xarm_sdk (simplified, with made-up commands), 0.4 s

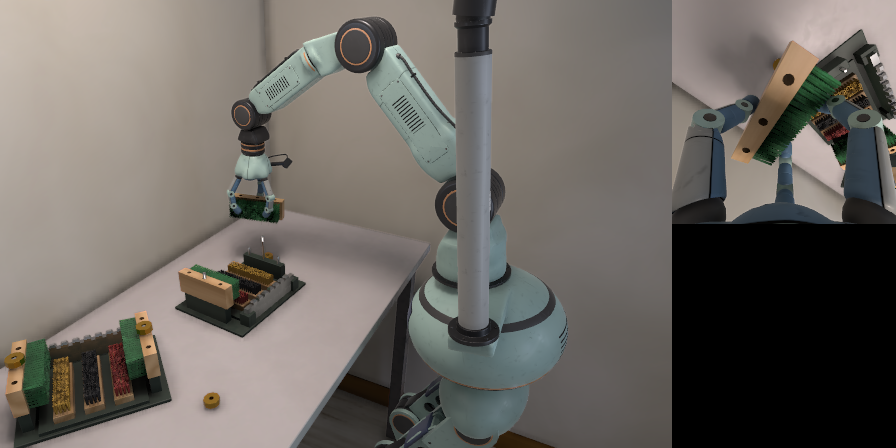R 532 -28 177, 4 -1 -100, -27 96 -2, 70, tips 0 -40 150, 37 24 148, -37 24 148. Base. Camera -184 966 714, 39 -81 -44, -90 -44 2
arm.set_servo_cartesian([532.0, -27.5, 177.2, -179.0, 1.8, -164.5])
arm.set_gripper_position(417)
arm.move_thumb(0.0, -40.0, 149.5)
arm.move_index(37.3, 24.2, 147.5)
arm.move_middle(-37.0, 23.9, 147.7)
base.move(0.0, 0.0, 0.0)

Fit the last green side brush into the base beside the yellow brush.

arm.set_servo_cartesian([489.1, 30.5, 181.9, -179.6, 2.7, -180.5])
arm.set_gripper_position(331)
arm.move_thumb(0.0, -25.4, 146.9)
arm.move_index(29.1, 14.7, 145.6)
arm.move_middle(-28.1, 14.0, 146.1)
base.move(-0.1, 0.1, 0.0)
